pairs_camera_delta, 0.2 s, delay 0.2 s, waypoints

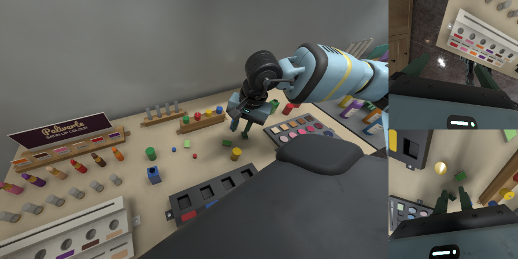R 153 1 498, -1 64 77, -87 -39 31, 27. L -421 254 147, 0 64 77, 85 -41 34, 110. Base. Head -32 50. Camera 1254, 0 -64 -77

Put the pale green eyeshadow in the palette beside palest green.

R: position x=-99 y=+4 z=+12 rotation rx=+0.2 ry=-10.1 rz=-12.2 | L: position x=+0 y=+0 z=+0 rotation rx=+0.0 ry=+0.0 rz=+0.0 | base forward=+0 left=+0 turn_left=+0.0 | head pan=+0.4 tilt=-0.1
